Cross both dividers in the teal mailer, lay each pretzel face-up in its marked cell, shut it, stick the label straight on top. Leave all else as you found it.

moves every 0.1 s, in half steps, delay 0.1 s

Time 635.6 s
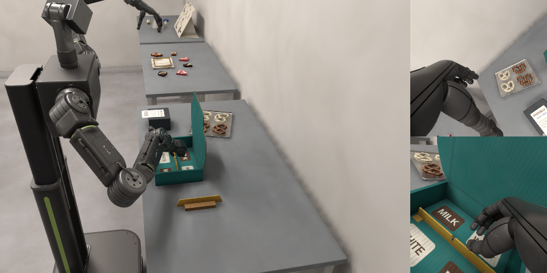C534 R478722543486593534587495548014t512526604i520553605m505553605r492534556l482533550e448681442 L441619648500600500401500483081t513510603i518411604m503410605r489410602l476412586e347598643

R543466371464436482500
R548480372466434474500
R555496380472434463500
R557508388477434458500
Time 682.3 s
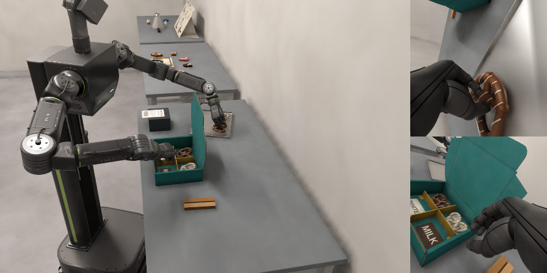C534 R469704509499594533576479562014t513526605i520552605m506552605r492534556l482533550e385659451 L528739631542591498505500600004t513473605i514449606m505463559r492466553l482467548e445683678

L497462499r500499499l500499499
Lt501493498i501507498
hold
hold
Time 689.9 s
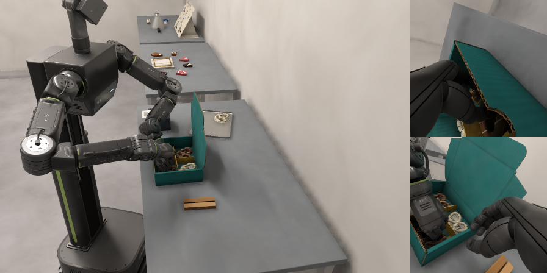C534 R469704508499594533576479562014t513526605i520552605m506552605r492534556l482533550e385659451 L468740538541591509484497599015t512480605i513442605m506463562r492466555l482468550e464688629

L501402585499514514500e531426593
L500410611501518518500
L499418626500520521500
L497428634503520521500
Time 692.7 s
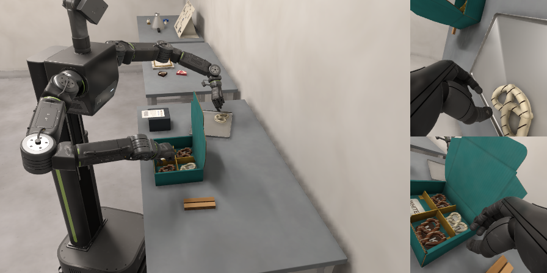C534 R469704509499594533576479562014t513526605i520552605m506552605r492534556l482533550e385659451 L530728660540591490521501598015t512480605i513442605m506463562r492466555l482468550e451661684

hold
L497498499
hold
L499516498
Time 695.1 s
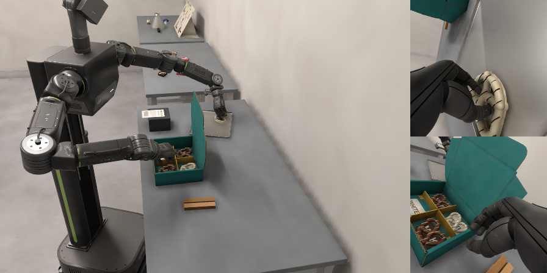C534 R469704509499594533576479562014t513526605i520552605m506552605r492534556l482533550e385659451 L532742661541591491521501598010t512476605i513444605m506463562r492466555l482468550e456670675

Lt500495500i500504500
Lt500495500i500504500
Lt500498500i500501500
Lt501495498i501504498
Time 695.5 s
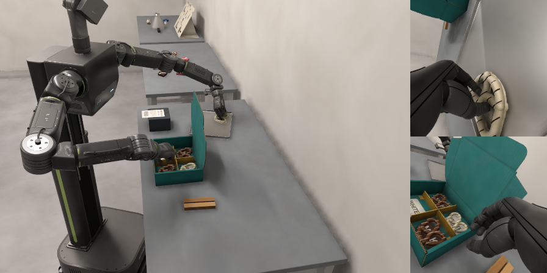C534 R469704509499594533576479562014t513526605i520552605m506552605r492534556l482533550e385659451 L532742661541591491521501598005t512472605i513447606m506463562r492466555l482468550e456670676

L497494499t501493497i501507497m500500497r500500498l500500498
L497476499l501500498
L497454499t501492498i501508499r500500497
L496438500i501507499m500500497l501499498
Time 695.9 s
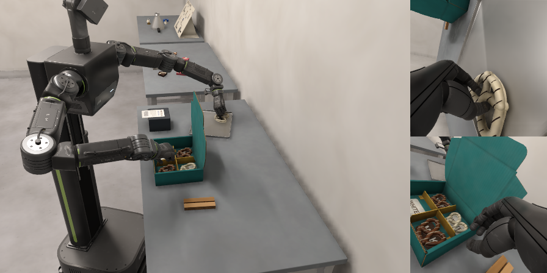C534 R469704509499594533576479562014t513526605i520552605m506552605r492534556l482533550e385659451 L532741661541591491521501598004t512472604i513448604m506463560r492466553l482468548e456669676

L496434500r499500498l500500498
L497450499m500500497r499500498l500500498
L497472499
Lm500500498r500499498l500499498
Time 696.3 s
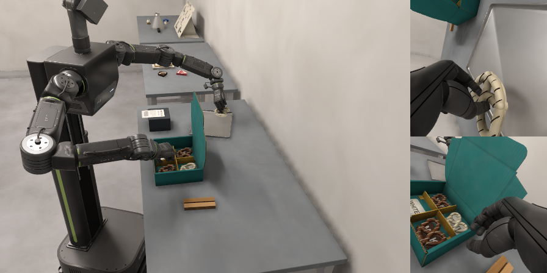C534 R469704509499594533576479562014t513526605i520552605m506552605r492534556l482533550e385659451 L532731661541591491521500598003t513471604i513448605m506463557r492467551l482467546e453664681

hold
hold
hold
L458490483503500501500m500500499r500499499l500499499
L418480462504498502500
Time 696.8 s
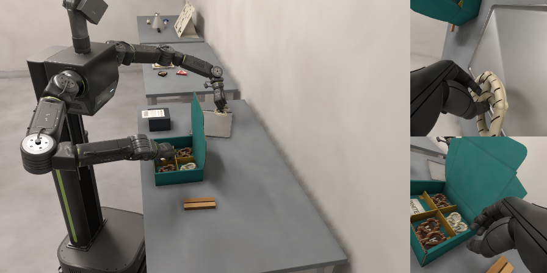C534 R469704509499594533576479562014t513526605i520552605m506552605r492534556l482533550e385659451 L532731661541591491521501598003t513471604i513448605m506463555r492466549l482466544e453663682

L383472446505498504500
L369468438504496507500
L367468432504498507500
L372470424505498509500
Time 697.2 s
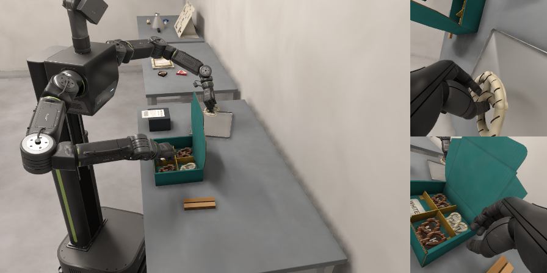C534 R469704509499594533576479562014t513526605i520552605m506552605r492534556l482533550e385659451 L515727653539592495519498598003t513471604i513448605m506463554r492465549l482465544e441657693

L378470418505500509500
L384468413505500509500
L389468405505500509500
L396466398504500507500
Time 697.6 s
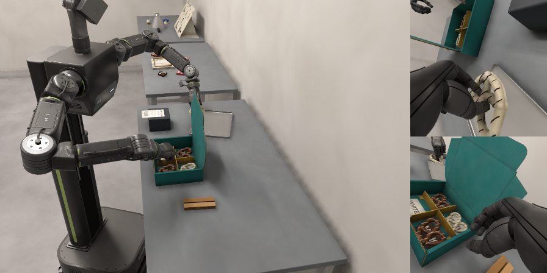C534 R469704509499594533576479562014t513526605i520552605m506552605r492534556l482533550e385659451 L496723640535594498519495598003t513471604i513448605m506463554r492465549l482465544e430651699

L405468389504498507500
L417470382501498506500
L428474373501496506500
L439476369500494504500e568526465
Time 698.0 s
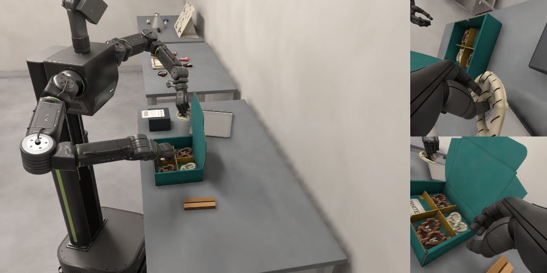C534 R469704509499594533576479562014t513526605i520552605m506552605r492534556l482533550e385659451 L481718623532595501518493598003t513471604i513448605m506463554r492465549l482465544e429650700

L450480363498490501500e583536452
L458486360496488498500e594542436
L464496359495484496500
L468504359491478493500
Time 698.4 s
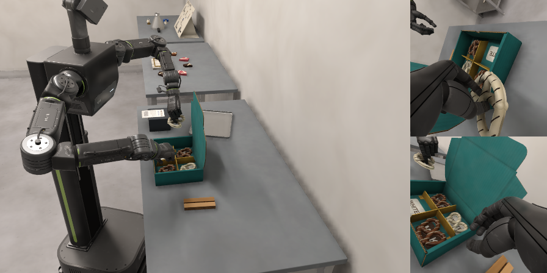C534 R469704509499594533576479562014t513526605i520552605m506552605r492534556l482533550e385659451 L473715601531595503513493599003t513471604i513448605m506463554r492465549l482465544e441655693

L468518361489470490500
L462528364486464485500
L453540377485460483500
L446544395484458481500
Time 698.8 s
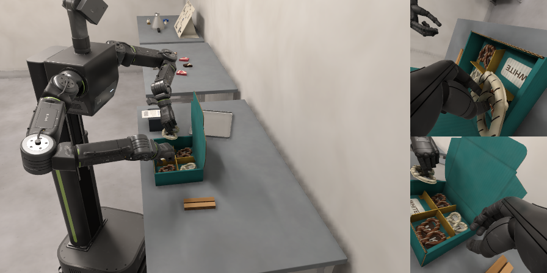C534 R469704509499594533576479562014t513526605i520552605m506552605r492534556l482533550e385659451 L468719578536593504497497600003t513471604i513448605m506463554r492465549l482465544e456668677

L457534430487468486500
L472518463
hold
hold
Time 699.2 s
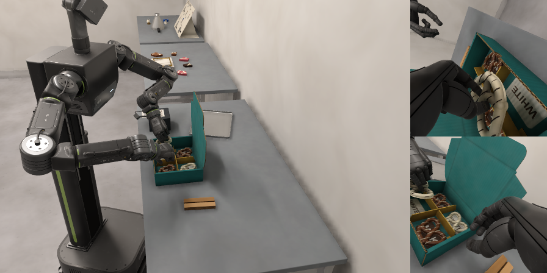C534 R469704508499594533576479562014t513526605i520552605m506552605r492534556l482533550e385659451 L462723567542591505481503598003t513471604i513448605m506463554r492465549l482465544e457685661

hold
hold
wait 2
L499502505
hold
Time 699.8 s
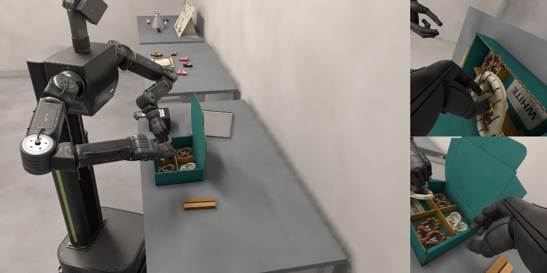C534 R469704508499594533576479562014t513526605i520552605m506552605r492534556l482533550e385659451 L462724567542591505481504598003t513471604i513448605m506463554r492465549l482465544e457686661

Lt500494498i501508497
hold
hold
hold
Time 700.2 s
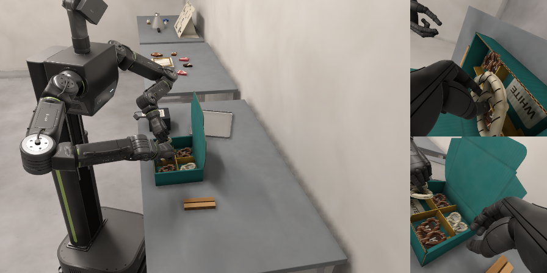C534 R469704508499594533576479562014t513526605i520552605m506552605r492534556l482533550e385659451 L462724567542591505481504598004t512472605i513448605m506463554r492465549l482465544e457686661

hold
L498528501503500501500e498506497
L498556501504500500500t501492498e493514492
L497576499505500501500
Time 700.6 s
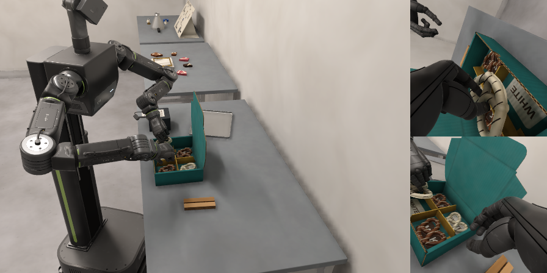C534 R469704508499594533576479562014t513526605i520552605m506552605r492534556l482533550e385659451 L462725567542591505481503598004t512472605i513449605m506463554r492465549l482465544e457686661

L497578499
L497570499503500501500
L498560501
L498540504
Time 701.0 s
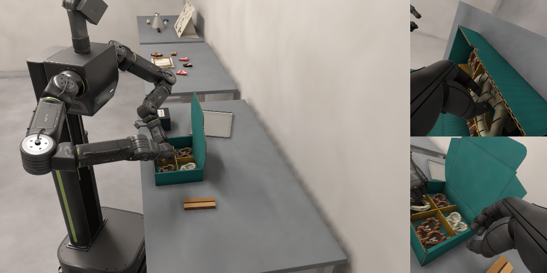C534 R469704508499594533576479562014t513526605i520552605m506552605r492534556l482533550e385659451 L462737567541591508480501598004t512472605i513449605m506463554r492465549l482465544e454690660

hold
hold
hold
hold
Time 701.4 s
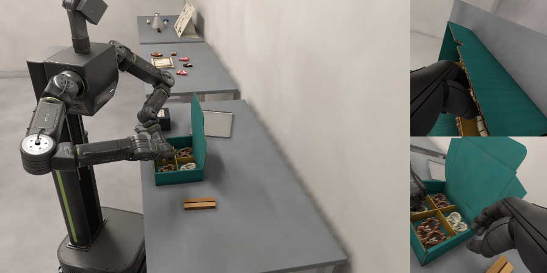C534 R469704508499594533576479562014t513526605i520552605m506552605r492534556l482533550e385659451 L462742567541591508480500598004t512472605i513449605m506463554r492465549l482465544e453692660

R521480497t500498500i500503500m500503500 Lt501494498i501505499
R546460492t500496500i500504500m500504500 Lt500498500i500502500
R566442487 Lt500501500i500499500
R568440486 L500492500t500502500
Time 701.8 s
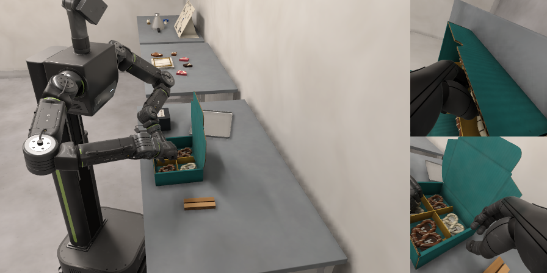C534 R473701507499594533576479562019t513524605i520555605m506555605r492534556l482533550e387659451 L462742567541591508480500598005t512472605i513448605m506463554r492465549l482465544e453692660

R550456490 L503462501499498503500t500502500i500498500
R526474497 L506424499497496506500t500502500i500498500
L514390496492492514500t500506500i500495500m500500502r500500502l500500501e535452505
L521372492487490521500m500499503r500501504l501502502e542438505
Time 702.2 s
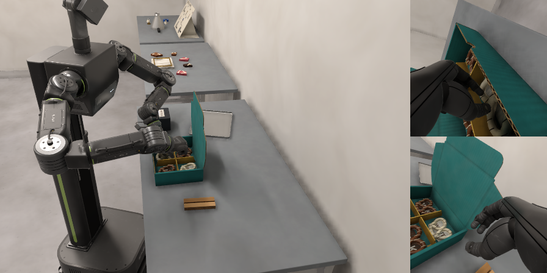C534 R481695506498594533576479562021t513522604i520556605m506556605r492534556l482533550e394660453 L463735567539592508479501598008t512475605i513446605m506463554r492465549l482465544e454690660

L528364493482488529500m500500505l500502504
L530362496481486534500m499500505r500500503l500500503
L531360501478486534500r500500503l500500502
L529360506478484534500r500500502l500500501
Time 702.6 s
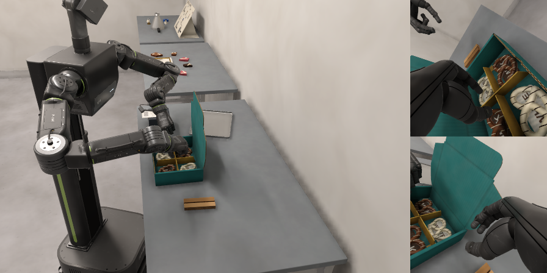C534 R481694506499594533576479562021t513522604i520556605m506556605r492534556l482533550e395660453 L467714565524597501472506596015t512479605i513442605m505463560r492466553l482467547e460680661

L528360512475484533500m500500502l500500501
L527360519474482531500r500500501l500500501
L530364527471480529500l500500501
L530366536470478527500m500500501l500500501
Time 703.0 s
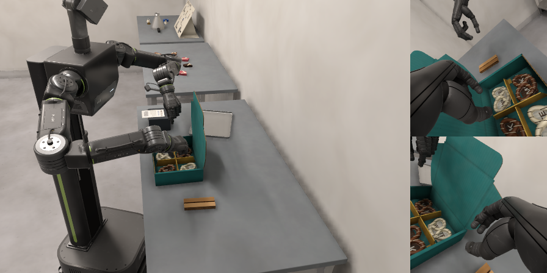C534 R481694506499594533576479562021t513522604i520556605m506556605r492534556l482533550e395660453 L471692567507599489461513591015t512480605i513442605m505463562r492466555l482467548e463669665

L533372545470474524500e481442558
L540380556471470522500l501500501e473446560
L545394564472464516500
L550410570473460513500
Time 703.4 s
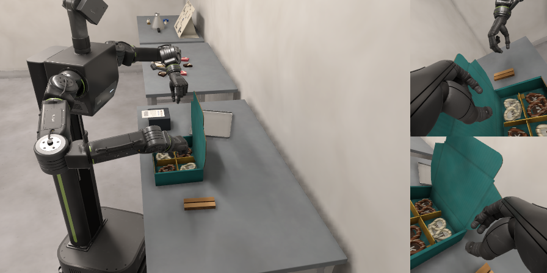C534 R481694506499594533576479562021t513522604i520556605m506556605r492534556l482533550e395660453 L477671573496596473446521582015t512480605i513442605m505463562r492466555l482467549e461660674

L558428575477458509500
L565444580479456508500
L576462583483456507500
L584476588487454505500
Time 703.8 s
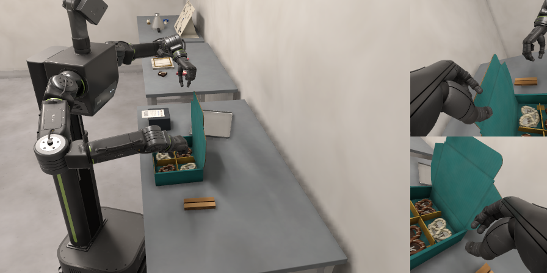C534 R481694506499594533576479562021t513522604i520556605m506556605r492534556l482533550e395660453 L487659585499592460428527563015t512480605i513442605m505463562r492466555l482467550e453655684

L594490589490454506500
L593500584493456504500
L569504562495468503500
L537504536
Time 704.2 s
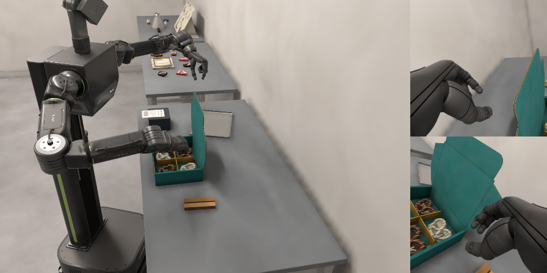C534 R481694506499594533576479562021t513522604i520556605m506556605r492534556l482533550e395660453 L502658599506589455413527542015t512480605i513442605m505463562r492466555l482467550e446653690

hold
hold
hold
hold
hold
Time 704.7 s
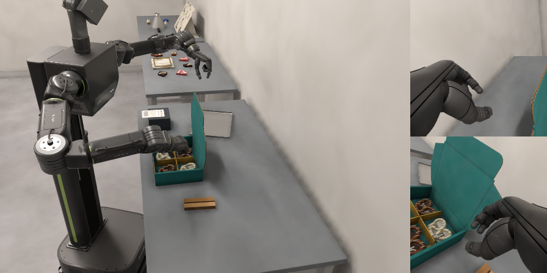C534 R481694506499594533576479562021t513522604i520556605m506556605r492534556l482533550e395660453 L505658601508589455411527537015t512480605i513442605m505463562r492466555l482467550e445653691

L497498499
R498498501
L496498498
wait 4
Lt500503500i500495501m500500503
Lt500512501i501487502m499498517
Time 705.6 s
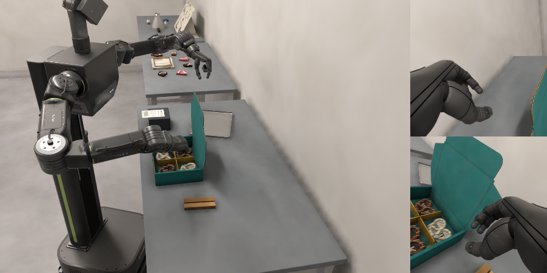C534 R481694506499594533576479562021t513522604i520556605m506556605r492534556l482533550e395660453 L505658601508589455411527538015t512480605i513442605m505463562r492466555l482467550e445653691

Lt500523501i502477501m499479536
Lt500527499i505475499m499459538
Lt501520497m501451525
Li505491498m501467508
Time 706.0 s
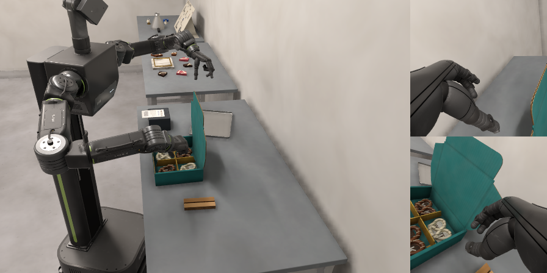C534 R481694506499594533576479562021t513522604i520556605m506556605r492534556l482533550e395660453 L505658601508589455411527538064t512503605i516416606m504438602r492466555l482467550e445653691

Lm501482501
hold
Lt500501500
B499499501
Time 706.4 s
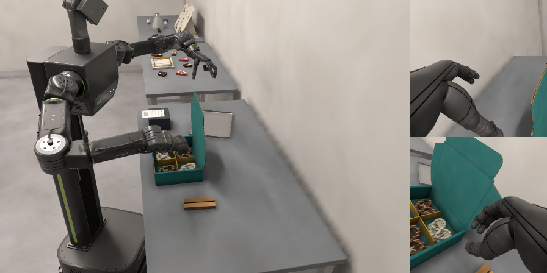C534 R481694506499594533576479562021t513522604i520556605m506556605r492534556l482533550e395660453 L505658601508589455411527538081t513510603i520411604m505411606r492466555l482467550e445653691

B495493508
B489483519
R495498499 B482471531
B476461540
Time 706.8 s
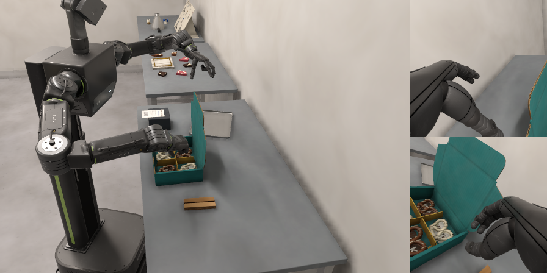C534 R481694507497594533574480565021t513522604i520556605m506556605r492534556l482533550e395660451 L501659603510589455410527534081t513511603i520411604m505411606r492466555l482467550e440653690

B470453548
B467447554
B466443558
B466443559
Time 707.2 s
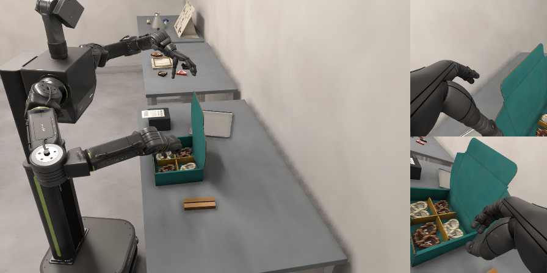C534 R473694505493594532564479574021t513522604i520556605m506556605r492534556l482533550e397660439 L479658603516589457406528521081t513511603i520411604m505411606r492466555l482467550e410653682

B467445558
L502500499 B469450553
B473456546
B478465537
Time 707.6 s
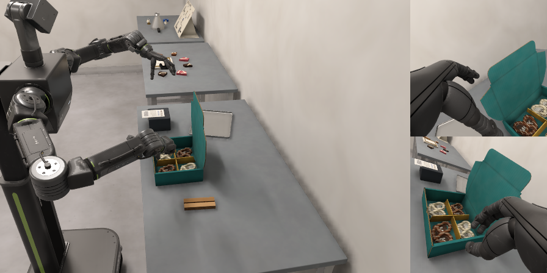C534 R467694503488594531551479584021t513522604i520556605m506556605r492534556l482533550e403660426 L457658600523589461404527506081t513511603i520411604m505411606r492466555l482467550e375653667

B485475526
B492487514
hold
hold
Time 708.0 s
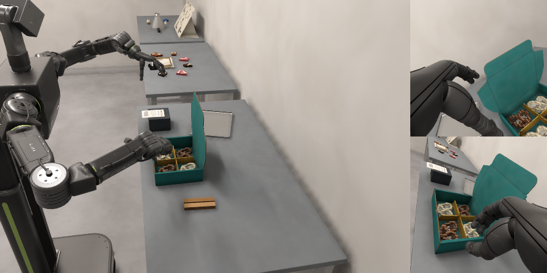C534 R464694501486594530545479587021t513522604i520556605m506556605r492534556l482533550e407660419 L449658598526589462404528500081t513511603i520411604m505411606r492466555l482467550e359653658

hold
hold
hold
hold
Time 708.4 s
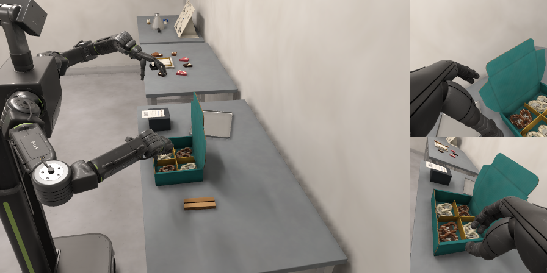C534 R465694503486594530545479587021t513522604i520556605m506556605r492534556l482533550e406660419 L449658600525589462404527500081t513511603i520411604m505411606r492466555l482467550e359653658

hold
hold
hold
hold
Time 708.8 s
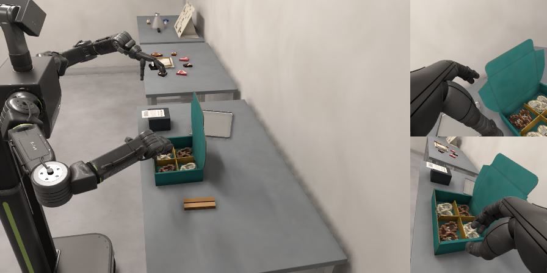C534 R465694502486594530545479587021t513522604i520556605m506556605r492534556l482533550e406660419 L449658599525589462404527500081t513511603i520411604m505411606r492466555l482467550e359653658

hold
hold
hold
R517474518501514497500 L522520506490500494500t500495501i500508501m500505500
R536450537501528497500 L546540510479500487500t500489501i500514501m500511500
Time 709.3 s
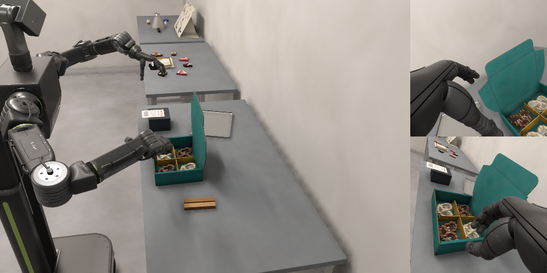C534 R464694502486594530545479587021t513522604i520556605m506556605r492534556l482533550e406660419 L449658599526589462404527500081t513511603i520411604m505411606r492466555l482467550e359653658

R549430552501540495500 L563558516471498482500t500489501i500514501m500511500
R555422558501544495500 L565566520467496480500t500487500i500511500m500511500
R555418558501546495500 L562568522468492481500t500488500i500511500m500511500
R555416558501546495500 L557570522468488484500t500488500i500511500m500512500
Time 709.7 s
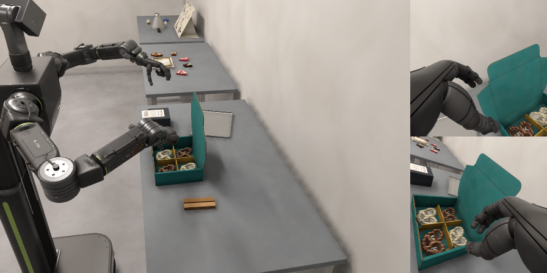C534 R472686509493594532560478577021t513522604i520556605m506556605r492534556l482533550e411658423 L458665601532581451406534495062t513499605i520426606m505423606r492466555l482467550e358658657

R556414560501548497500 L554570522470482488500t500487500i500511500m500512500
R560412562501548497500 L552572521470478492500t500489500i500505500m500512500
R563414565501548497500 L549570520471476498500t500491500i500506500m500506500
R568420565501548497500 L546564519473474505500t500497500m500505500
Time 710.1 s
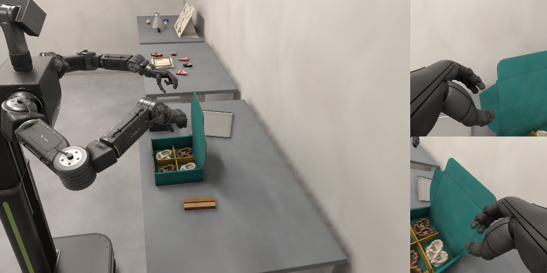C534 R481672519503595532577477560021t513522604i520556605m506556605r492534556l482533550e420654431 L468676604542569441410539481034t513484605i520439606m505437606r492466555l482467550e360665655

R570430564500548500500e561458592 L543558519475474512500t500501500i500502500m500502500
R573444562501546502500 L541552515477472516500t500496499i500503499m500505499e531548470
R576464558502546503500 L540548513479474519500t500498500i500501500m500501500e536540470
R574484552502544503500 L541544511480474521500t500496499i500502499m500502499
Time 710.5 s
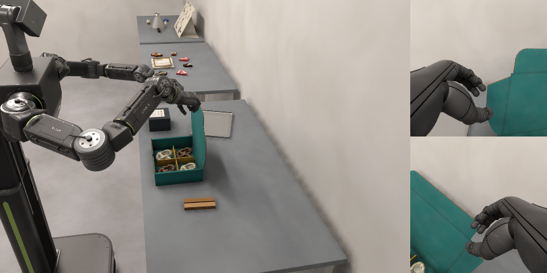C534 R493661529511595531590478538022t513522604i520556605m506556605r492534556l482533550e430648445 L475686607547562437412530464026t513481604i520442605m505442606r492466555l482467550e363674651

R553498536502532503500 L543544510481476523500t500501500i500499500m500499500
R529502518 L544540509482478524500t500501500
R509502504500508500500 L548538507483480526500
L547534505485482525500
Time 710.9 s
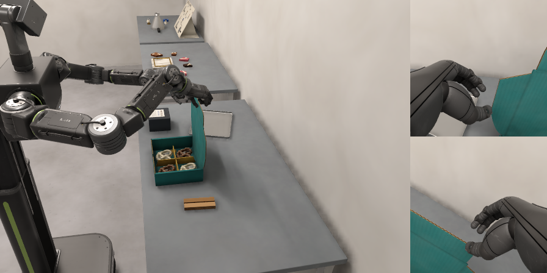C534 R503659537514594529596479520022t513522604i520556605m506556605r492534556l482533550e435644457 L483694609548561437415514449023t513479604i520443605m505443605r492466555l482467550e369679646

L534524503488486519500
hold
hold
hold
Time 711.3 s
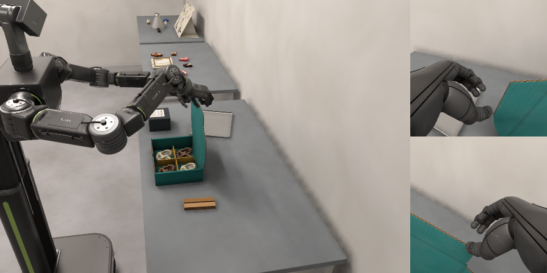C534 R504659536515595529596479518022t513522604i520556605m506556605r492534556l482533550e435644458 L489698610546561436419500442024t513479604i520442605m505443605r492466555l482467550e376681642

hold
hold
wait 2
R498498497
hold
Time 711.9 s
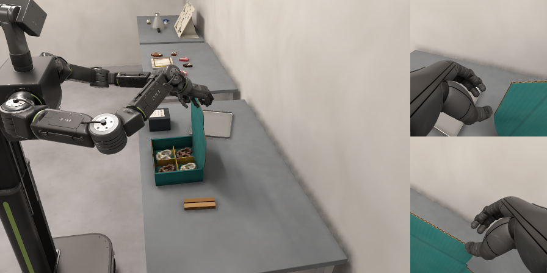C534 R504659536515595529596479518022t513522604i520556605m506556605r492534556l482533550e435644458 L489699610546561436419500441024t513479604i520442605m505443605r492466555l482467550e376681642

hold
R499516503
R501536509500498500500
R501548509
R500548507
R498546501
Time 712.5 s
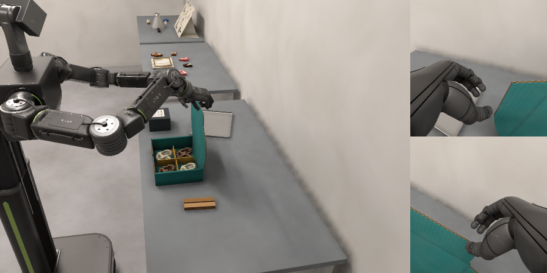C534 R504663537515595529596479519022t513522604i520556605m506556605r492534556l482533550e435646458 L489699610546561436419500441024t513479604i520442605m505443605r492466555l482467550e376681642

R497542499
R496532498
hold
hold
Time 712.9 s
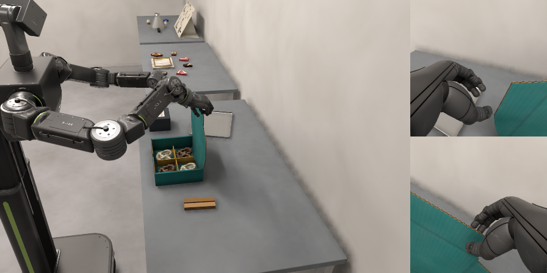C534 R504670538515595529596479519022t513522604i520556605m506556605r492534556l482533550e435650458 L489698610546561436419500441024t513479604i520442605m505443605r492466555l482467550e376681642

hold
hold
Rt500503500i500497500m500497500
Rt500506500i500495500m500495500
Ri500495500m500495500
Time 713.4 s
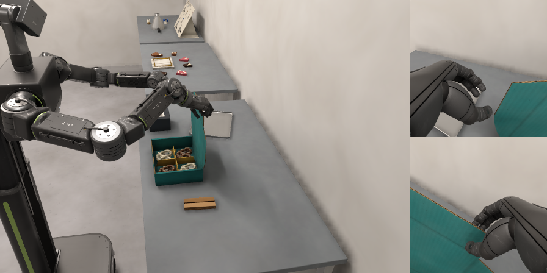C534 R504671538515595529596479519019t513523605i520555605m506555605r492534556l482533550e434651457 L489699610546561436419500441024t513479604i520442605m505443605r492466555l482467550e376681642

Rt500505500i499495500m500494500
Rt500505500i499495500m500494500
Rt500504500i500495500m500494500
Rt500505500i500494500m500494500
